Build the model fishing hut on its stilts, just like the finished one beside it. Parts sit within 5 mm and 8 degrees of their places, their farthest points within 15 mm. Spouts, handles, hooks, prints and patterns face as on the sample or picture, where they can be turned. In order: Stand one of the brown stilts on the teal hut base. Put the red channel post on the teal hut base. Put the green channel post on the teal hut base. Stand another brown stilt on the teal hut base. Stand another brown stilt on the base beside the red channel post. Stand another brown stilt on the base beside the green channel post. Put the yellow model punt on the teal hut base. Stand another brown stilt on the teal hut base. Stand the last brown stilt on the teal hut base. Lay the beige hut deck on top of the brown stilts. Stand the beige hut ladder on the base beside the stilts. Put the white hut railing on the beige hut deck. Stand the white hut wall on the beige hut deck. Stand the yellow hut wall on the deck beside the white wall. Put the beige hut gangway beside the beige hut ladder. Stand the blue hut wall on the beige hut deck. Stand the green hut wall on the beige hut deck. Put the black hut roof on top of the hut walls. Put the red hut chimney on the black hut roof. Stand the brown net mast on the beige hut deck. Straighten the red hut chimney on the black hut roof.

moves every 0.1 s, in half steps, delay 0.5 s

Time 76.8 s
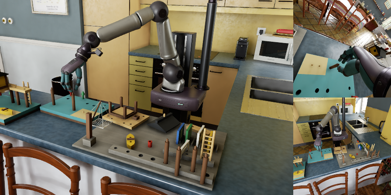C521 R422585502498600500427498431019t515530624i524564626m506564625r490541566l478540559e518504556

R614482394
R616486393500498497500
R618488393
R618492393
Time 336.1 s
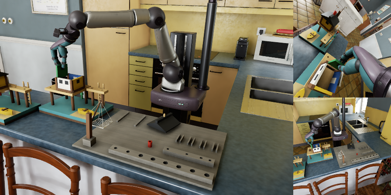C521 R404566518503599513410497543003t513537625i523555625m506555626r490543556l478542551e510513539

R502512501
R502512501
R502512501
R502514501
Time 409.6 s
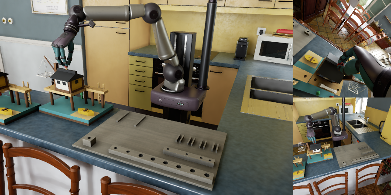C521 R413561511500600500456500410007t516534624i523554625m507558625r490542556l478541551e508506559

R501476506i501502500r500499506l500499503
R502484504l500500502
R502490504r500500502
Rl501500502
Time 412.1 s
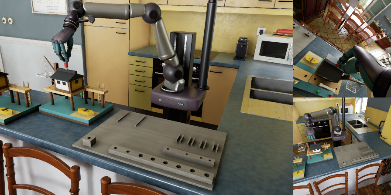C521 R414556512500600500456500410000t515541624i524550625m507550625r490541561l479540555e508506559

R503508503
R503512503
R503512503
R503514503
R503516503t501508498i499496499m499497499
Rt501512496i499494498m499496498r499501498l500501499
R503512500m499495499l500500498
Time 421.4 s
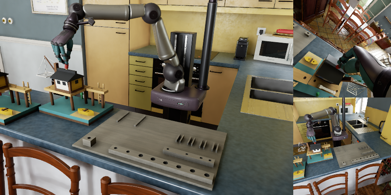C521 R413558510500600500457500410000t516545623i524551626m506550625r490542558l479541553e507507559

R497526507t500509497i497492497l500501499
R497530507m499492496r500501498l500501498e499502492
R495532509r500501498
hold
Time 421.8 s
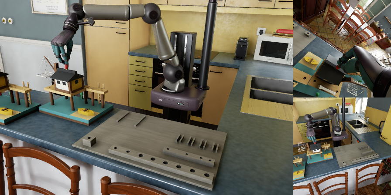C521 R413559510500600499457500410000t516544623i525550626m506549626r490542559l478540553e507507559

hold
hold
R498516506
R498504506
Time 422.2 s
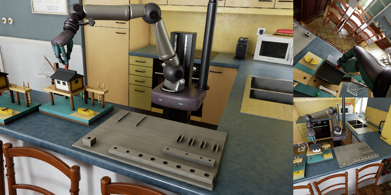C521 R413559510499600499457499410000t517546623i525551626m506550626r490543557l478541552e507507558

R498500506
hold
hold
hold
R499502504
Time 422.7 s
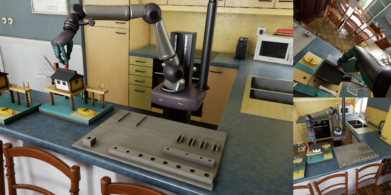C521 R413559510500600499457499410000t517546623i525551626m506550626r490543556l478541551e507507558

hold
R499500504
R499494504
R499492507
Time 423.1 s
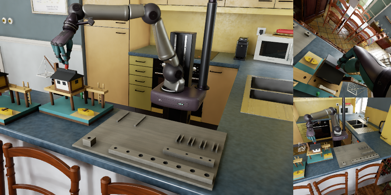C521 R413559510501600500457500410000t516545624i525550626m506549626r490543556l478541551e507507558

R500492510t500508497i497493498m499494497
R502494510t500504498i498495498m500496498
Rt499499500i499499499m500501499r500500501l501500501
Ri499500500r500498504l501499503
Rt500503499i499500500r500498505l501498505
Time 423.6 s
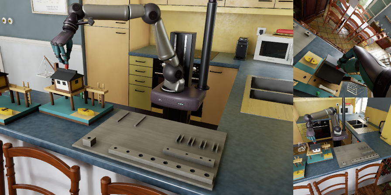C521 R413558511501600500456500410000t516544624i525549625m506548626r490543556l478541551e507507558

Rt501507498i499498499m500498498l500499503
Rt501509497i499496498m500496498r500501500l500501500
Rt501510497i499495498r500501497l500501498
Rt501509497i499496498
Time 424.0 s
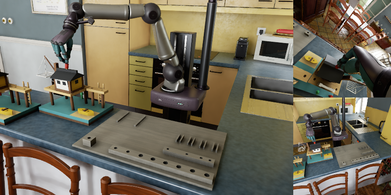C521 R413558512500600500456500410000t515542624i524549625m506549625r490542558l479541552e507507558

Rt500501500i500501500m499500500r500501497l500501498
Rt500499500m500501500r500500501l500500501
Ri500502500m500501500r500499503l501499503
Rt500501499r500498504
Ri501501500m500499500r500499503
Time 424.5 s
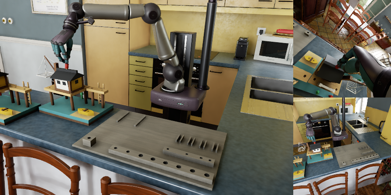C521 R413558511500600500456500410000t515543624i524549625m506549625r490542560l478541554e507507558

Rt500503499r500500501
R502498504
R502496504t500502499i500501500r500500499l500500499
R502494507t499501499
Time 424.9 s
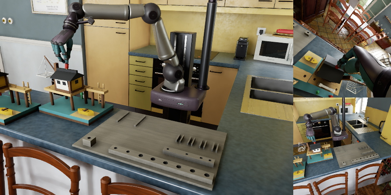C521 R413558511500600500456500410000t515542624i524549625m506550625r490541560l479540555e507507558

R502496510i500502500
R502500510t499502499
R502506507i501502500
R502510504
R502514501
R503516503
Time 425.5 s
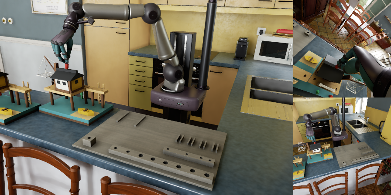C521 R413557512500600500457500410000t515542623i524548625m506550625r491541561l479540555e507506559

R502518501t500505499i500498499m499496499
R502520501t501508498i499496499m499494498r499501499l500501499
Rt501509497i499495498r499501498l500501498
Rt502511496i498495498m500494497r500501497
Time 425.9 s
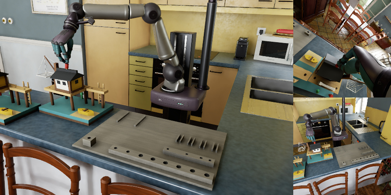C521 R413558513500600500456500410000t514541623i524548625m506550625r491541561l479540555e507506559

Rl500501498
Rt502511497r500501497l500501498
Ri497493497l500501498
R500518497
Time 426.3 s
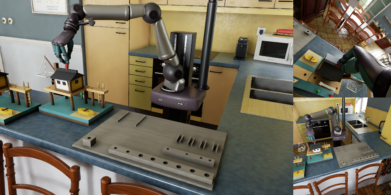C521 R413559513500600499456499410000t514542623i525548625m505547625r490541561l479540555e508506559

R501520496
R501524493
R501528493
R501532493
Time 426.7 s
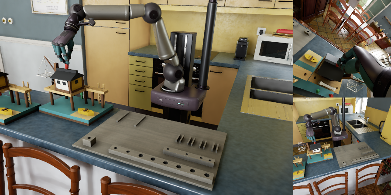C521 R413559513500600499456499410000t514543623i525549625m505546624r490542557l478542552e508506559

hold
hold
hold
R502514494
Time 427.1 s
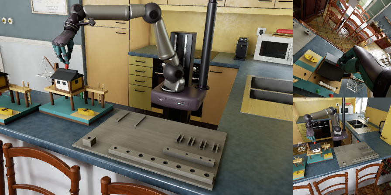C521 R413559513499600499456499410000t515544624i526549625m505546625r490542556l478542551e508506559

R502504494
R502502494
Rr500501499
R503502497
R501502498
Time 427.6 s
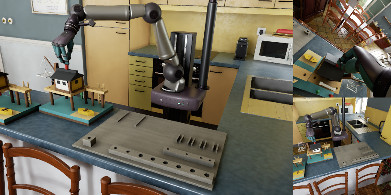C521 R413560513499600499456499410000t515544624i526549625m505546625r490542556l478542551e508506559

hold
hold
R502498501
R503494503
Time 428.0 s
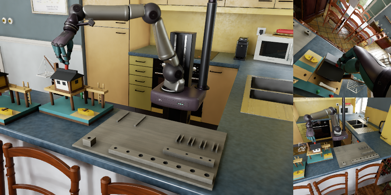C521 R413560512500600500457500410000t515544624i526549625m505546625r490543556l478542551e507506559

R503490503t501510496
R502486504t501508497i497494498m500496498
R499486504500498500500t500502499i498500500m501502500r500499502l501499501
R493490505500496500500t499491501i499508501m501513502r500499504l500499503
R487494507502492501500t499484501i499515501m501515501r500496507l501497506
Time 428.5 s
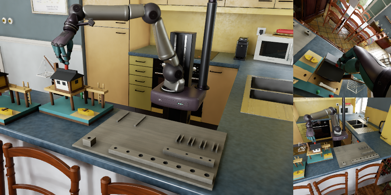C521 R413559512500600500457500410000t515544624i526549625m505546625r490543556l478542551e507506559

R482498509500492503500t499484501i500516500m500517500r500498508l501498507
R483502512499492502500i500513499
R484506510500492500500l500500502
R488506508500494500500l500500501
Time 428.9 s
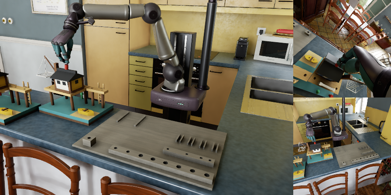C521 R413558512500600500457500410000t516544623i525549625m505547625r490543556l478542551e507506559

R493504505r500500501
hold
hold
hold
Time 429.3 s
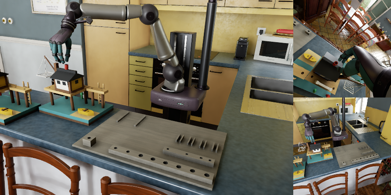C521 R410558514500600500461500408022t515528624i524565626m506566625r490540565l479539559e503508559

hold
hold
R502504501500502500500
R503510503500504500500
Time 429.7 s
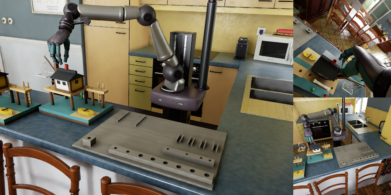C521 R408559514500600500463500407024t515527624i524567626m506566625r490540566l479539560e502509559

R503524503500508500500
R505534504500510500500
R502538504
R503538503500506500500t500506500i499493500m500496500
R502528501
R502518501i500493499m500496500
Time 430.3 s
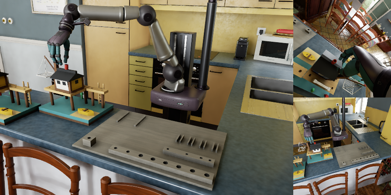C521 R408560514500600500462500408025t515527624i524567626m506566625r490540566l479539560e502509559

Rt500505500i500493499m500495500
Rt500505500i500494500
Rt500505500i499500500m500495500
Rt500500499i500501499m500495500
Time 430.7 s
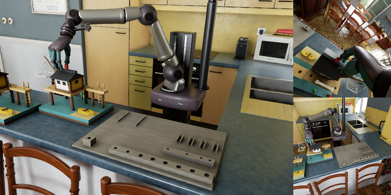C521 R408566515500600500458500409020t515530625i524564626m506565625r490540566l479539560e503509558

Rt500503499i500497499m501500500
Rt501510497i499492498m500497498r500500499l500500499
R503506503t502518494i498489497m500494496r500500497l500500497
R503510503t502522492i498488496m499491495l501500497
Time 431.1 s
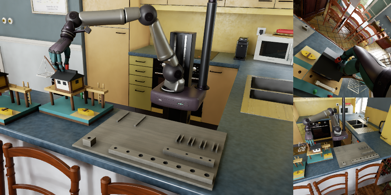C521 R408568515500600500457500410009t515534625i524558626m506559625r490540566l479539560e503509558

R503516503r500500497
R503520503r500500497l501501497
R505520504m500492497
R505522507m500493497r500500497
